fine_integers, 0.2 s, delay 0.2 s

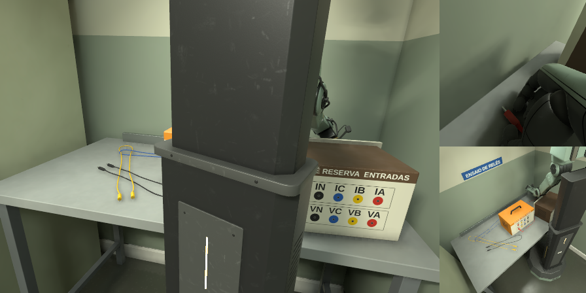R 603 -160 854, 27 -33 -90, -76 -65 1, 14, tips 22 33 128, 23 80 130, 8 52 89, -13 49 79. Base. Camera -457 -200 1271, 79 53 -31, 56 -83 4
60330,-15982,85365,26302,-12104,5857,1440,2217,3266,12837,2300,7994,13044,831,5236,8895,-1346,4858,7931,0,0,0

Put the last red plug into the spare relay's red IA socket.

60295,-15956,84531,26321,-12101,5861,1454,2223,3246,12839,2268,7996,13035,831,5238,8906,-1344,4856,7897,-20,0,6
